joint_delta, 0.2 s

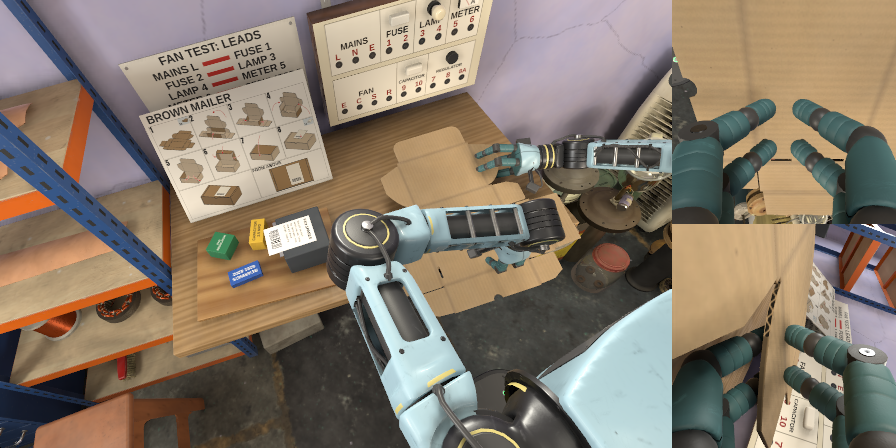R joints 59 53 -92 66 13 50 34, 588 -206 847, 47 87 -13, -23 26 94, 1, tips 19 -9 128, 19 8 127, -19 7 127, -19 -10 128. L joints 88 4 -106 107 -116 73 101, 368 -90 832, 29 -12 -95, 95 -12 30, 12, tips 19 14 131, 19 -14 131, -19 -14 131, -19 14 131. Torso joints 653. Base. Camera 110 311 1559, 56 -13 -82, -40 -91 -12

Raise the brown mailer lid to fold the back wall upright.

R486500514499506504461499t500523486i500467475m500467475r500536474 L507477501443465482482501t500500500i500500500m500500500r500500500 B500500500
